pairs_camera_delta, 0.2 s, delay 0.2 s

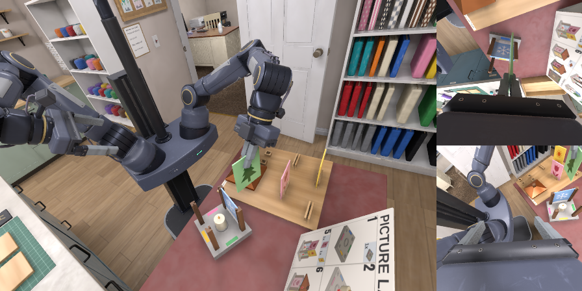R -310 -28 534, 58 6 82, 59 66 -46, 110. L 75 47 538, -22 90 38, 58 44 -68, 3. Base. Camera 663, -18 -75 -63

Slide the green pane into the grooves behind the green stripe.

R: position x=+0 y=+0 z=+0 | L: position x=-61 y=+53 z=-39 rotation rx=+0.6 ry=+3.3 rz=+3.3 grip=-3 | base forward=+0 left=+0 turn_left=+0.0
